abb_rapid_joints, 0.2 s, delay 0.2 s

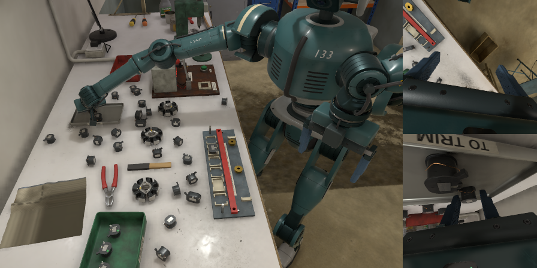R joints 74 44 -117 25 -109 66 -77, 480 -703 824, -19 -69 -70, 97 -26 0, 38. L joints -29 130 48 121 125 -82 54, 351 225 1101, 0 0 -100, 0 100 0, 110. Torso joints 386. Base. Camera 847 340 1568, -52 -53 -67, -71 71 -1
T_ROB_R: MoveAbsJ [74.3,44.2,-116.8,24.6,-108.8,66.5,-77.3], vmax, fine, tool0;
T_ROB_R: g_MoveTo 38.5;
T_ROB_L: MoveAbsJ [-28.9,129.8,48.0,121.1,125.2,-82.0,54.3], vmax, fine, tool0;
T_ROB_L: g_MoveTo 110.0;
Set_torso [386.3];
Set_base [0.0,0.0,0.0];

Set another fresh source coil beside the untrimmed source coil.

T_ROB_R: MoveAbsJ [74.3,44.3,-116.8,24.7,-108.8,66.4,-77.3], vmax, fine, tool0;
T_ROB_R: g_MoveTo 0.2;
Set_base [-0.1,0.0,0.0];
